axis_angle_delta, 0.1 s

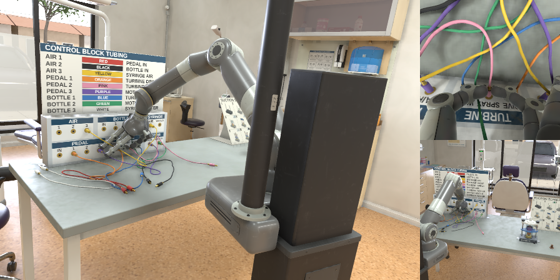R 763 267 888, 39 16 -91, -38 92 0, 5, tips 0 -16 158, 30 126 156, 0 12 161, -30 114 166. Base. Camera -573 540 1283, 87 -44 -24, -43 -90 10

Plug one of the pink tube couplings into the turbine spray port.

position: 0.9 0.5 0.0; rotation: 0.10 0.07 -0.99 2.5; gripper: 0.0; thumb: 0.0 0.7 -0.5; index: 0.0 0.0 0.0; middle: 0.0 -1.0 -1.0; ring: 0.0 0.6 -0.5
base: 0.0 0.0 0.0
